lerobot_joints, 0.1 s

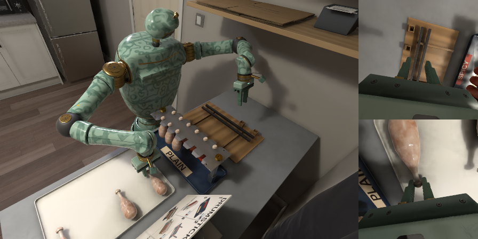R joints 81 64 -76 108 -135 107 11, 480 -334 27, 0 0 -100, -2 -100 0, 20. L joints 120 49 -95 106 -122 104 24, 544 231 196, 26 -1 -97, -2 -100 0, 36. Torso joints 243. Base. Camera 865 -545 754, -52 52 -68, 66 75 6
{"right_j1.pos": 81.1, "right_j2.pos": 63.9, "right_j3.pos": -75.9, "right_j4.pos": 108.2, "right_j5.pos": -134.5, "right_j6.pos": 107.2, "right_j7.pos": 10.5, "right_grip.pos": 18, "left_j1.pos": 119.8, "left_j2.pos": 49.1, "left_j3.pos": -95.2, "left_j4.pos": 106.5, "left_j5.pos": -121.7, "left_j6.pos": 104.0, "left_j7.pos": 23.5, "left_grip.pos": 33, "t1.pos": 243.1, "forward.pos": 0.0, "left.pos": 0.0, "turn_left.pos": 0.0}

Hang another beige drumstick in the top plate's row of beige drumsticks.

{"right_j1.pos": 83.4, "right_j2.pos": 63.7, "right_j3.pos": -75.7, "right_j4.pos": 107.9, "right_j5.pos": -134.2, "right_j6.pos": 109.6, "right_j7.pos": 9.1, "right_grip.pos": 15, "left_j1.pos": 119.8, "left_j2.pos": 49.1, "left_j3.pos": -95.2, "left_j4.pos": 106.5, "left_j5.pos": -121.7, "left_j6.pos": 104.0, "left_j7.pos": 23.5, "left_grip.pos": 33, "t1.pos": 243.1, "forward.pos": -0.1, "left.pos": 0.1, "turn_left.pos": 0.0}
